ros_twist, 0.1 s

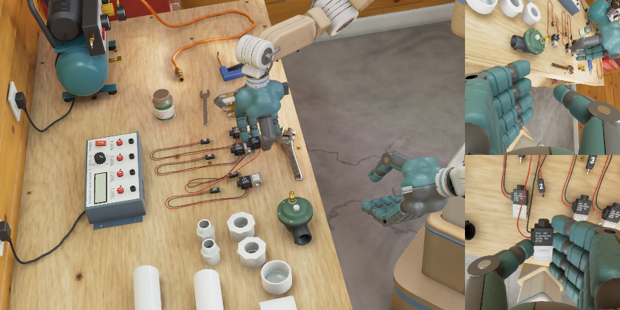R 562 -456 1007, 5 2 -100, -60 -80 -5, 23, tips 0 -25 179, 43 24 183, 14 24 183, -14 24 183, -43 24 183. L 643 -59 1100, -2 -81 -58, -48 -50 72, 34, tips 0 32 180, 43 -29 183, 14 -29 183, -14 -29 183, -43 -29 183. Camera 1689 514 2359, -52 -51 -69, -61 78 -11

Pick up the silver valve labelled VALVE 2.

right_twist: {linear: {x: 0.028, y: 0.082, z: 0.207}, angular: {x: 0.25, y: -0.25, z: -0.64}}
right_gripper: {position: 0.009}
right_thumb: {thumb_x: 0.000, thumb_y: 0.000, thumb_z: 0.000}
right_index: {index_x: 0.000, index_y: 0.000, index_z: 0.000}
right_middle: {middle_x: 0.000, middle_y: 0.000, middle_z: 0.000}
right_ring: {ring_x: 0.000, ring_y: 0.000, ring_z: 0.000}
right_little: {little_x: 0.000, little_y: 0.000, little_z: 0.000}
left_twist: {linear: {x: -0.010, y: -0.089, z: 0.065}, angular: {x: -0.36, y: -0.08, z: 0.00}}
left_gripper: {position: 0.035}
left_thumb: {thumb_x: 0.000, thumb_y: 0.000, thumb_z: 0.000}
left_index: {index_x: 0.000, index_y: 0.000, index_z: 0.000}
left_middle: {middle_x: 0.000, middle_y: 0.000, middle_z: 0.000}
left_ring: {ring_x: 0.000, ring_y: 0.000, ring_z: 0.000}
left_little: {little_x: 0.000, little_y: 0.000, little_z: 0.000}
